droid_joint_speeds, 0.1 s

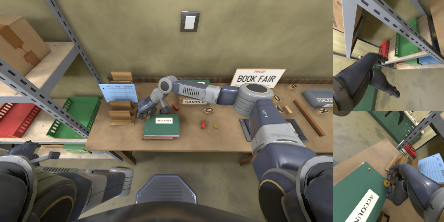R joints 10 73 -95 70 103 -52 -49, 450 103 56, 0 0 -100, -16 99 0, 3, tips 10 34 107, 23 61 108, 6 44 70, -9 40 63, -21 39 57. L joints -14 13 98 122 14 -80 -60, 227 544 85, -7 34 -94, -85 -51 -13, 96, tips 15 12 123, 21 -106 124, 4 -106 125, -13 -107 122, -28 -104 102. Torso joints 599. Base. Head 0 56. Camera 104 1 628, 56 0 -83, 0 -100 0

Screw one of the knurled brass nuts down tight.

[0.00, 0.00, 0.00, 0.00, 0.00, 0.00, 0.00, 1.00, 0.012, -0.002, 0.001, -0.010, 0.000, -0.002, 0.000, 0.000, 0.000, 0.000, 0.000, 0.000, 0.000, 0.000, 0.000, 0.00, 0.00, 0.00, 0.00, 0.00, 0.00, 0.00, 0.00, 0.000, 0.000, 0.000, 0.000, 0.000, 0.000, 0.000, 0.000, 0.000, 0.000, 0.000, 0.000, 0.000, 0.000, 0.000, 0.000, 0.000, 0.000, 0.00, 0.00, 0.00]
